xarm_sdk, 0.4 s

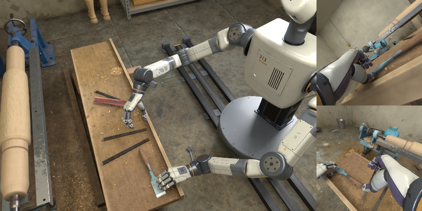R 626 -272 209, 8 48 -87, 99 7 13, 60, tips 15 9 124, 21 84 126, 4 85 126, -13 85 122, -28 87 109. L 666 -33 28, 72 -17 -67, -64 18 -74, 21, tips 15 -28 124, 21 -63 126, 4 -63 126, -13 -63 121, -27 -65 109. Base. Camera 933 390 1159, -35 -55 -76, -82 57 -4
right.set_servo_cartesian([625.6, -272.0, 209.5, 171.5, -28.3, 98.2])
right.set_gripper_position(529)
right.move_thumb(14.8, 9.4, 124.5)
right.move_index(20.7, 83.7, 125.7)
right.move_middle(3.5, 84.6, 125.8)
right.move_ring(-12.7, 84.6, 121.9)
right.move_little(-27.7, 87.0, 109.3)
left.set_servo_cartesian([665.7, -33.4, 27.8, -132.0, 1.2, -104.0])
left.set_gripper_position(183)
left.move_thumb(15.0, -27.6, 124.0)
left.move_index(21.3, -63.3, 125.7)
left.move_middle(3.6, -63.3, 125.6)
left.move_ring(-13.1, -63.5, 121.3)
left.move_little(-27.4, -65.1, 109.2)
base.move(0.0, 0.0, 0.0)

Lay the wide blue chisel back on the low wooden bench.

right.set_servo_cartesian([625.6, -272.1, 209.8, 171.5, -28.2, 98.2])
right.set_gripper_position(525)
right.move_thumb(14.8, 9.5, 124.5)
right.move_index(20.7, 83.9, 125.7)
right.move_middle(3.6, 84.7, 125.8)
right.move_ring(-12.7, 84.8, 122.0)
right.move_little(-27.4, 86.5, 109.1)
left.set_servo_cartesian([616.8, -21.6, 66.4, -132.0, 1.2, -104.0])
left.set_gripper_position(354)
left.move_thumb(14.9, -17.6, 124.2)
left.move_index(21.3, -76.7, 125.7)
left.move_middle(3.6, -75.8, 125.6)
left.move_ring(-12.8, -76.0, 121.3)
left.move_little(-27.5, -79.2, 109.3)
base.move(0.1, 0.2, 0.0)
